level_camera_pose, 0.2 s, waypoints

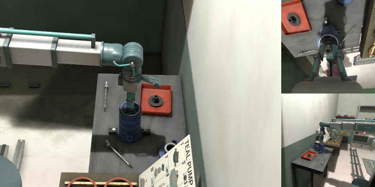R 8 1097 972, 0 100 1, -18 1 -98, 24. Base. Camera 1252, 3 73 68, 100 -4 0
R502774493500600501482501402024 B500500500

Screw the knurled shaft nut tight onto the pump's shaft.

R502777493500600501482501402000
